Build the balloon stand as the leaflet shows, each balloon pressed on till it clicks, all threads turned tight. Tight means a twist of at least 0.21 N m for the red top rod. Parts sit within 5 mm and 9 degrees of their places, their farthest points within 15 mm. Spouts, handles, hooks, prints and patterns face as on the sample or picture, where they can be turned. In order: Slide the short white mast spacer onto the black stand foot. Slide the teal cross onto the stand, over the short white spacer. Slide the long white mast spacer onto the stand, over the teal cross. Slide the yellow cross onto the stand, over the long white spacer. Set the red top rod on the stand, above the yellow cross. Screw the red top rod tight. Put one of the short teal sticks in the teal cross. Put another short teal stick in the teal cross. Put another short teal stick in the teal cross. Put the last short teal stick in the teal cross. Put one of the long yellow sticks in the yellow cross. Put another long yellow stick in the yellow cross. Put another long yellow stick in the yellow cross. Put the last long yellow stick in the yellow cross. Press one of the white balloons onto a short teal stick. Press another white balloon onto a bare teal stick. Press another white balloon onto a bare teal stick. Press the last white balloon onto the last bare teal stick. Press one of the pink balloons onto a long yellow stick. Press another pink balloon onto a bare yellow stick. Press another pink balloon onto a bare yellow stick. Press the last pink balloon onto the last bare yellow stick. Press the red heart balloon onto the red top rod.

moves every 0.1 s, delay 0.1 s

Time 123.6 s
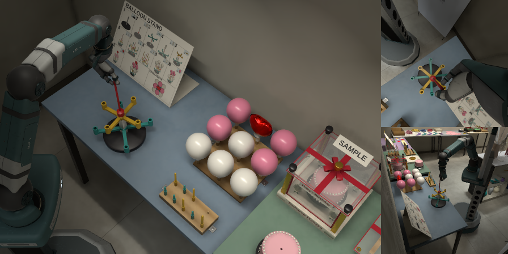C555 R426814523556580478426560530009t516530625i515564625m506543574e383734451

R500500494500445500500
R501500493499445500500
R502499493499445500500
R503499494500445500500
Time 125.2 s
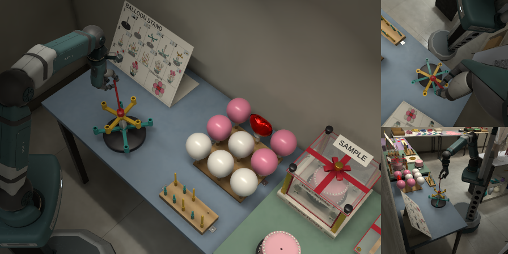C555 R426814522547580537437560451002t514534625i516558625m506544572e380729443

R497500506500552500500m500500497
R498500507500557500500m500500497
R499500507500559500500t504516495m500500497
R501500507501559499500m500500497
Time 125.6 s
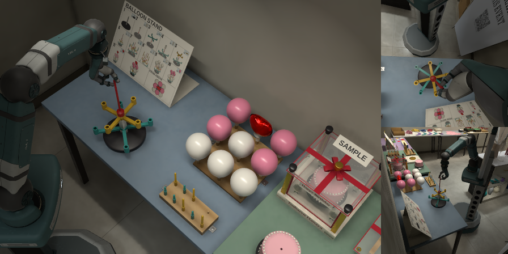C555 R426814523559580490421560511001t513535624i516558625m506544569e382733450

R502500507501558499500
R503500506501558499500t506516495m500500497
R505500505501559500500
R506500504500559500500m500500497
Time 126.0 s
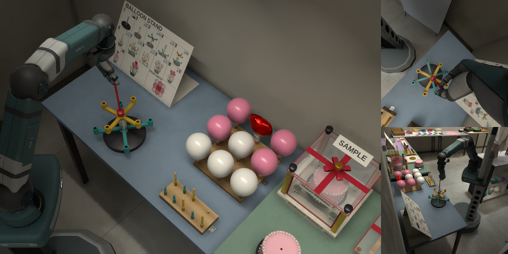C555 R426814524532580449458560568001t513534624i516557625m506544565e386737455

R506500503500559500500
R507500501501559500500
R507500500501559499500i501489496m500501499
R506500499500559500500
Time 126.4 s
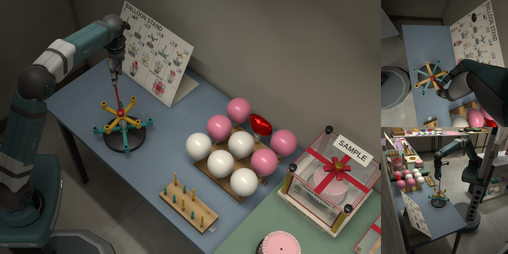C555 R427815524481580443525560576002t513534624i516557625m506544563e390738455

R506500497500558500500
R505500496500558500500
R504500495500558500500t507517494
R503500494500559500500
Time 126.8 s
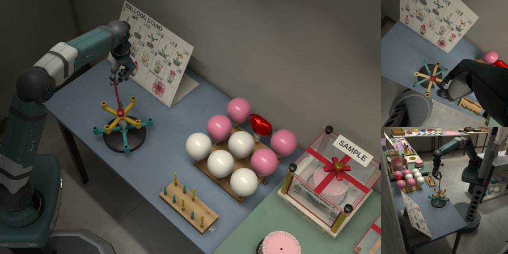C555 R427815523445580478574560531002t513534624i516557625m506545563e390735450

R501500494499559501500
R500500494499559501500
R499500494499559501500
R497500494500558500500
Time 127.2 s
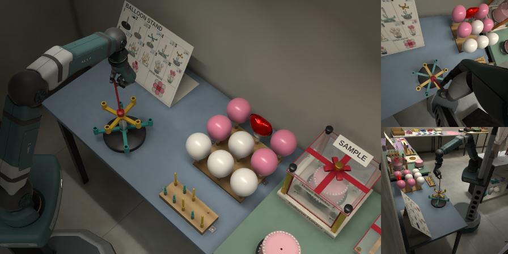C555 R427815523447580528571560463002t513534624i516558625m506545563e387731444

R496500495500558500500
R494500496499559501500
R494500497499559501500t509516495
R493500498500559500500
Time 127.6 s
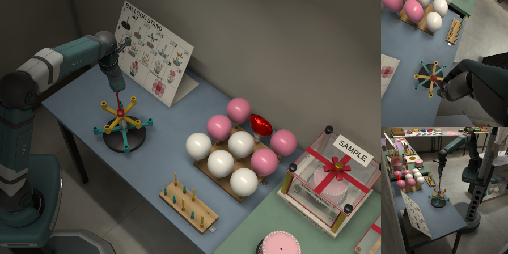C555 R427815522487580559517560422002t513535624i516558625m506545563e382728440

R493500500500555500500
R496500500500534500500
R499500500500513500500
hold
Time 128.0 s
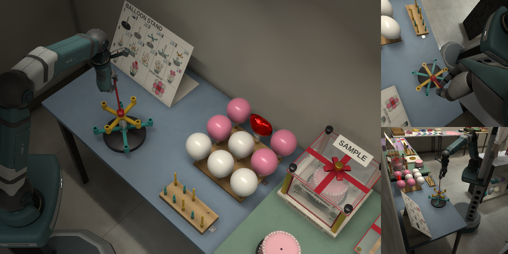C555 R426815522519580557475560424002t516535624i516558625m506545563e381728441

hold
R501500500500496500500t504512496i502491497
R501500500500493500500t501504499i500497499
R502500499501486500500t500499500i500501500
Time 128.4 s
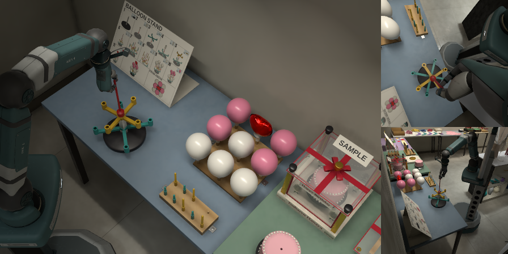C555 R426815522516580557478560423003t516534624i516559625m506545563e381728441

R503500499501477500500t500497500i499503500
R505500500501464500500t501497500i500503500
R506500501500452500500
R506500502500446500500t500499500
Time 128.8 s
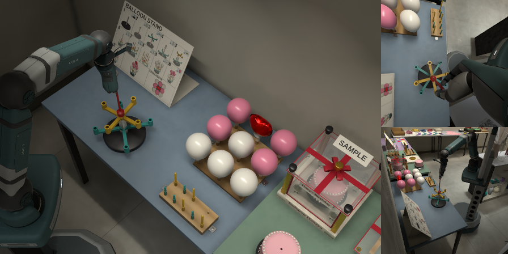C555 R427815522486580558519560422008t516531624i516562625m506545563e382728441

R505500503500445500500i500501500m500499503
R504500504500445500500t499499500m500498504
R503499505501445500500i499501500m500497505
R502500506501445500500m500500506
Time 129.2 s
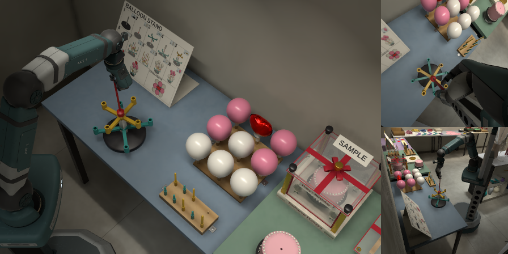C555 R427815523447580529569560460008t516530624i515563625m506543567e387731444

R502500506500445500500i500501500m500501505
R501500506500445500500
R499500506501445500500m500500502
R497500505500445500500m500500502
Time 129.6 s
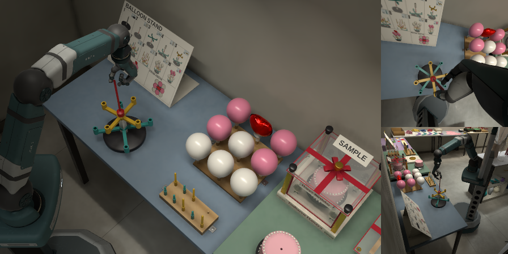C555 R428815524442580482576560524009t515530624i516564625m507543572e390735450

R496500504500445500500m500500502
R495500504500445500500
R494500503500445500500
R494500502500445500500
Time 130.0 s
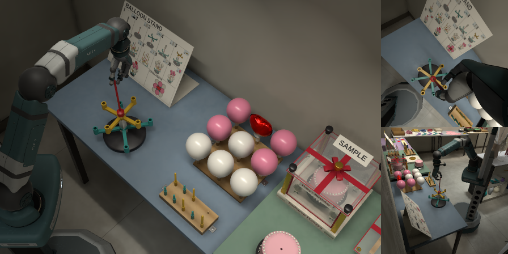C555 R427815524479580443527560575009t515530624i516564625m507543574e390738455

R494500501500445500500
R494500499500445500500
R494500498500445500500
R494499497500445500500
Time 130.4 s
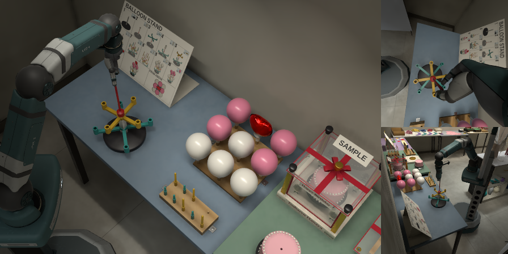C555 R426815524522580444471560574009t515529624i516564625m507543574e387738455

R495499496500445500500
R496500495500445500500
R497500494500445500500
R498500493500445500500
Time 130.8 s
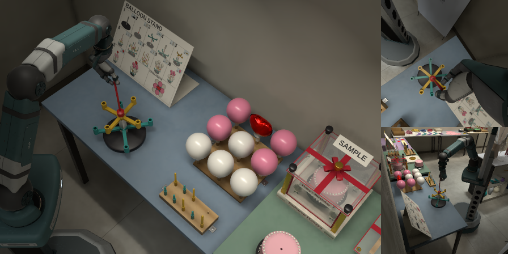C555 R426815523556580478426560530009t515529624i516564625m507543574e383734451

R500499493500445500500
R501499494499445500500
R502500494499445500500
R503500494500445500500
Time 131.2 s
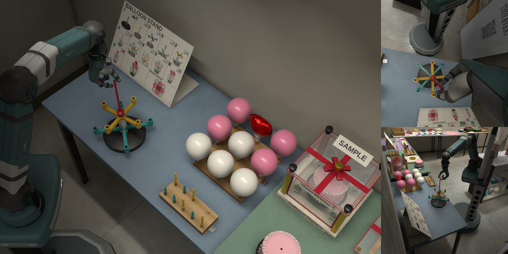C555 R426815523554580526428560466009t515529624i516564625m507543574e381730445

R504500495500449500500
R503500497500468500500
R501500500500488500500
hold
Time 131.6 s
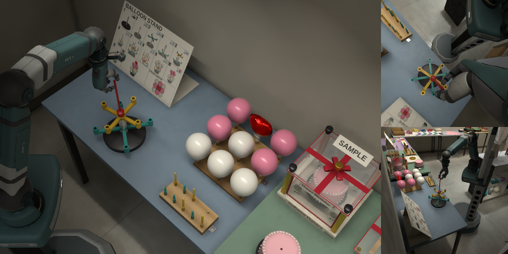C555 R426815522536580549453560436009t515529624i516564625m507543574e380728442

hold
R500500500500501500500t500505500i500496500
R500500500500502500500
R499500500500506500500t500505500i500496500
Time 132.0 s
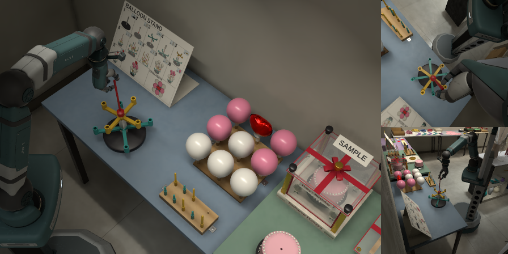C555 R426815522537580548452560437005t515533625i516562625m507543574e380728442

R499500500500511500500t500501500i500499500
R499501501500517500500t500506498i501494498
R498501502500525500500t501512496i502489496m500500497
R497500504500539500500t501516495i502486495
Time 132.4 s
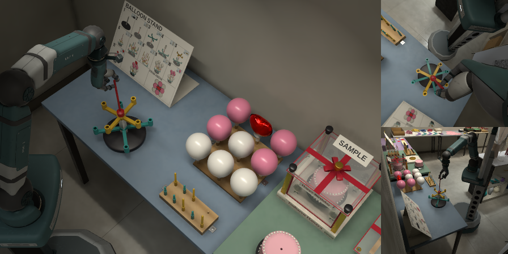C555 R426815522547580537437560451002t515534624i516559625m507543573e380729444

R497500505500551500500t502515495m500500497
R498500506500557500500m500500497
R499500507500559500500t504514495m500500497
R501500507500559500500t505514495m500500497
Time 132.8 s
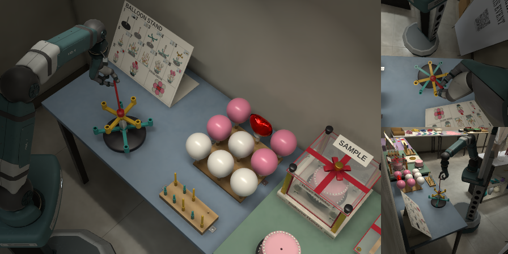C555 R426815523559580491421560511001t513535624i516558624m507544569e382733450

R502500506501559499500m500500497
R503500506501559499500
R505500505501559499500t506515495i502490496m500500497
R505500504500558500500
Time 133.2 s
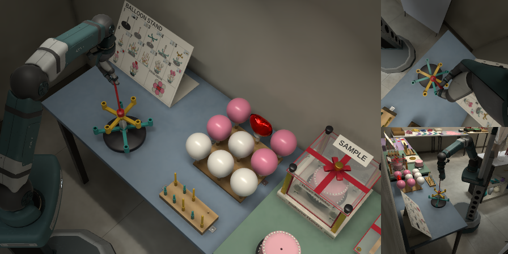C555 R426815524531580449458560568001t513534624i516557624m507544566e386737455

R506500502500558500500
R506499501501559499500i501491497m500501498
R506499500501559499500
R505500498500559500500
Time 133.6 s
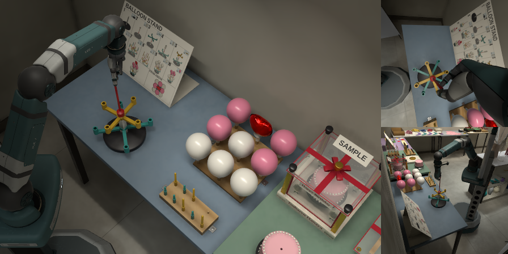C555 R427815524481580443525560576001t512534624i517556624m507545563e390738455

R505500497500559500500t508515495
R504500497500558500500
R503500496500558500500
R502500495500559500500t510516495i501492497
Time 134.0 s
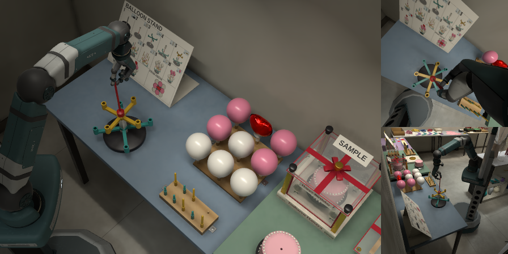C555 R428815523442580484577560522001t512534624i517556624m507545563e390735450

R500500495499559500500
R499500495499559501500
R498500495500559500500
R497500496500559500500
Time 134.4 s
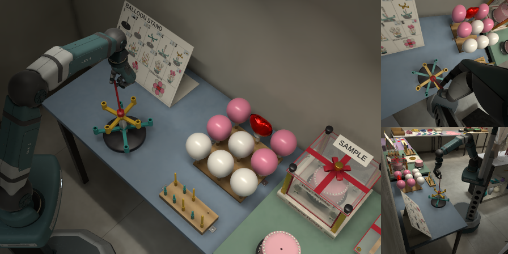C555 R427815522447580529571560463001t512535624i516557624m507545563e386731444

R496500497499559501500
R495501498499559501500
R495501498500558500500
R494501499500558500500t511515495i501491497
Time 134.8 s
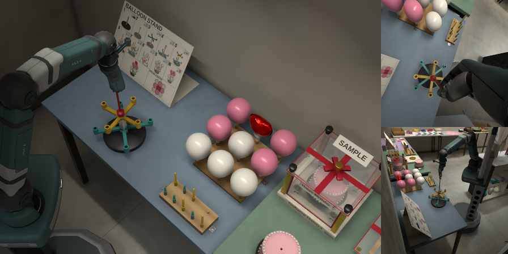C555 R427815522487580559517560422001t513535624i516558624m507545563e382728440

R495500501500555500500
R497501501500535500500
R500501500500513500500
hold
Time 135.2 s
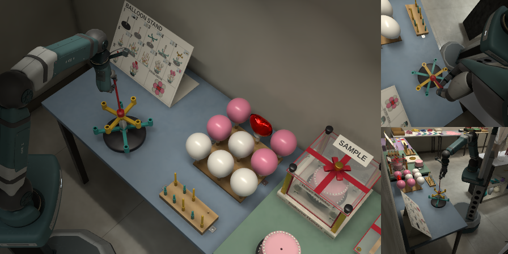C555 R426815522519580557475560424001t516535624i516558624m507545563e381728441

hold
R501500500500500500500
hold
hold
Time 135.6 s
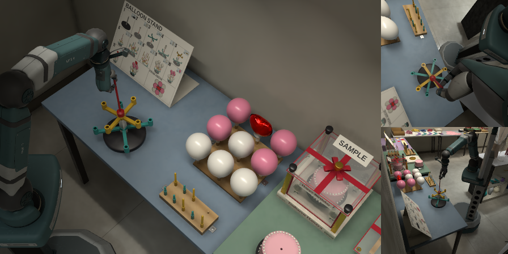C555 R426815522519580556474559424001t516535624i516558624m507545563e381728441

hold
R501500500500500500500
hold
hold
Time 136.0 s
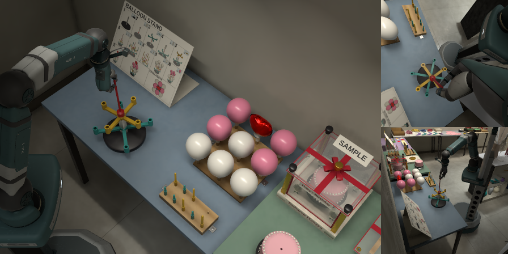C555 R426815522519581556474559423001t517535624i516558624m507545563e381728442

R501500499
Rt506514495
R502500499501498500500t503507498i501496499
R503501499501494499500t500499500i500501500
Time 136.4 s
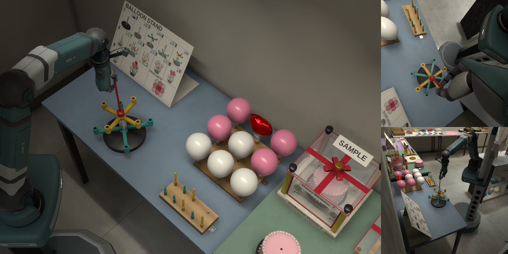C555 R426815522518581556475559423001t517535624i516558624m507545563e381728442

R504501498502488499500t500498500i500502500
R504500498501481500500t501498500i500502500
R504500500500469500500
R505500501500456500500
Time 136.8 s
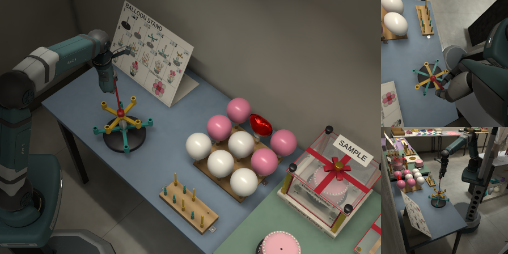C555 R427815522501580560498560420005t517532624i516561624m507545563e382728441

R506499501501448500500
R506500502501445500500
R505500503500444500500
R504500505500445500500t500498500m500500502
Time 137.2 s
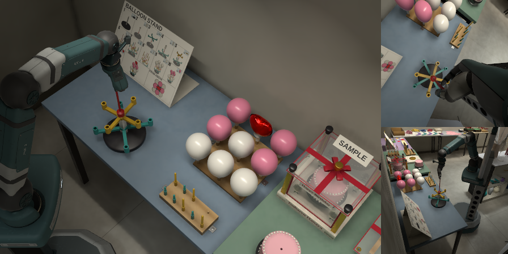C555 R427815523458580543555560442006t517532624i516561624m507545563e385730442

R503500505500445500500
R502500506501445500500t499499500
R500500506501445500500t499499500i500501500m500501504
R499500506500445500500i499502501m500499507
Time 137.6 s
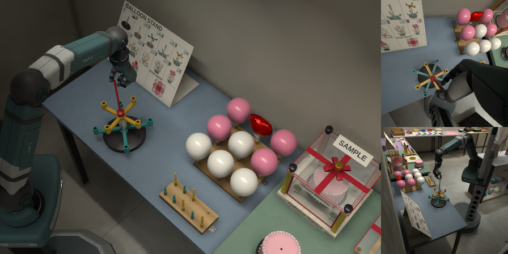C555 R428815523440580499580560501007t517531624i516561624m507545565e389734448

R498500506500445500500t499499500i499502501
R497500505500445500500m499501503
R495500504500444500500m499500502
R494500503500445500500
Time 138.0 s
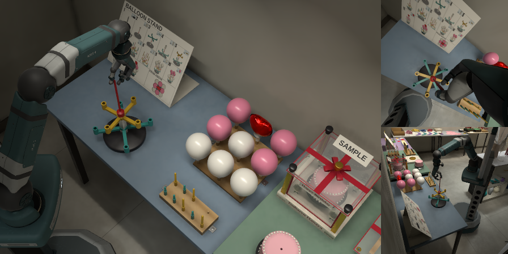C555 R427815524459580455553561559009t516530624i515564625m506544571e391738453

R494500502500445500500
R494499501500445500500m500500502
R494500500500445500500
R494500499500445500500m500500501
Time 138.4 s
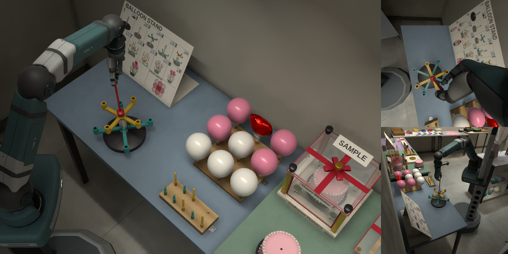C555 R426815524505580440493560579009t516530624i515564625m506544573e388739456

R495500497500445500500
R495499496500445500500t499500500
R495500495500445500500
R496500495500445500500
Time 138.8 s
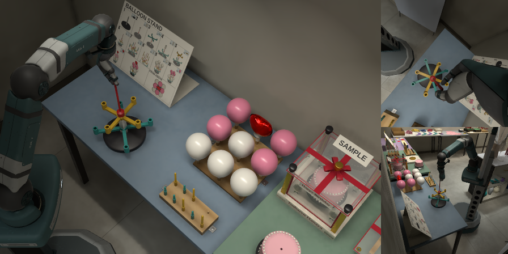C555 R426815524547580463437560549009t515529624i515564625m506544574e384735453

R498500494500445500500
R499499493500445500500
R500500493500445500500i500501500
R502500494499445500500
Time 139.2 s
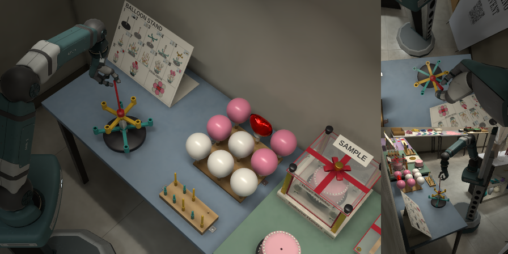C555 R425815523560580510421560488009t515529624i515564625m506544574e381731447

R503500495499445500500m500500501
R504499495500445500500
R503499496500459500500
R502500498500481500500
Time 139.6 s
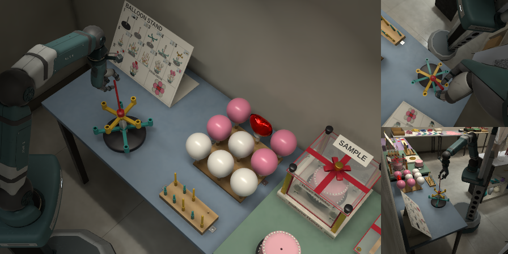C555 R426815522538580547450560438010t515529624i515564625m506544574e380728442

hold
R500500501
hold
hold
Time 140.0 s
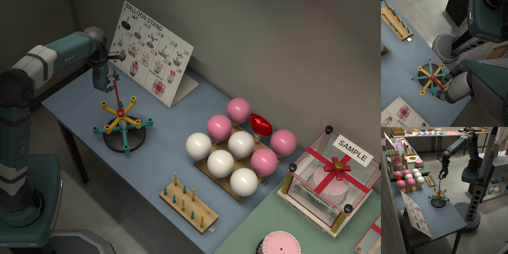C555 R426815522536580549453560436010t515529624i515565625m506544574e380728442

R500500500500501500500t500504500i500495500
R499500500500503500500
R499500500500506500500t500504500i500494500
R499500500500510500500t500504500i500499500
